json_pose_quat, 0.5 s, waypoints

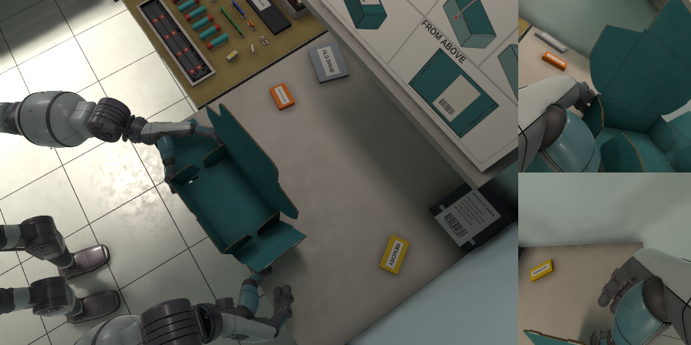R 751 -335 91, 58 56 -59, 28 -82 -50, 36, tips 21 30 153, 30 86 154, 6 86 155. L 681 -24 39, 25 -90 -36, -96 -26 -2, 119, tips 23 20 148, 29 -145 144, 6 -141 149. Base. Camera 753 -397 934, 6 33 -94, 94 -34 -6
{"right": {"position": [0.751, -0.335, 0.091], "rotation": [0.298, -0.891, -0.042, -0.340], "gripper": 0.036, "thumb": [0.021, 0.030, 0.153], "index": [0.030, 0.086, 0.154], "middle": [0.006, 0.086, 0.155]}, "left": {"position": [0.681, -0.024, 0.039], "rotation": [0.339, 0.652, -0.504, 0.453], "gripper": 0.119, "thumb": [0.023, 0.020, 0.148], "index": [0.029, -0.145, 0.144], "middle": [0.006, -0.141, 0.149]}, "base": [0.000, 0.000, 0.000]}

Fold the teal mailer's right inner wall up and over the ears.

{"right": {"gripper": 0.037, "index": [0.030, 0.085, 0.154], "middle": [0.006, 0.087, 0.155]}, "left": {"position": [0.680, -0.024, 0.027], "rotation": [0.320, 0.641, -0.516, 0.469], "thumb": [0.022, 0.015, 0.149], "index": [0.028, -0.143, 0.144], "middle": [0.006, -0.139, 0.149]}}
